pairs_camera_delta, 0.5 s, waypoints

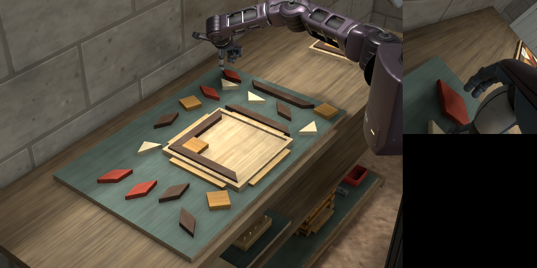R 86 -237 2027, 1 80 59, 50 -52 69, 48, tips 13 9 105, 20 70 106, 5 70 105, -8 34 55, -17 33 50. Base. Camera 1924, -1 -80 -60

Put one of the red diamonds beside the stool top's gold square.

position x=-4 y=+2 z=-2 rotation rx=+0.1 ry=+0.1 rz=-0.1 grip=+1 thumb thumb_x=+0 thumb_y=+0 thumb_z=+0 middle middle_x=+0 middle_y=+0 middle_z=+0 ring ring_x=+0 ring_y=+0 ring_z=-1 little little_x=+0 little_y=+0 little_z=+0 | base forward=-16 left=-18 turn_left=-0.1
